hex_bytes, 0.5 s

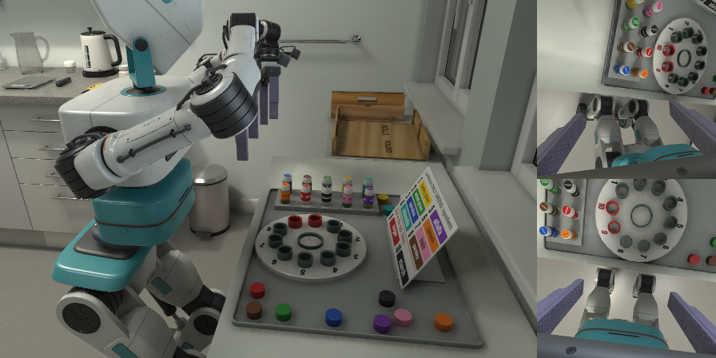R -53 371 946, 0 100 0, -14 0 -99, 128. L -5 404 1240, -1 90 -44, 22 -43 -88, 128. Base. Camera 642, -1 44 90, 100 1 0

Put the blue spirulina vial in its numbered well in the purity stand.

8008008008008008000008AB9B8A278DE74D8F8000800800800
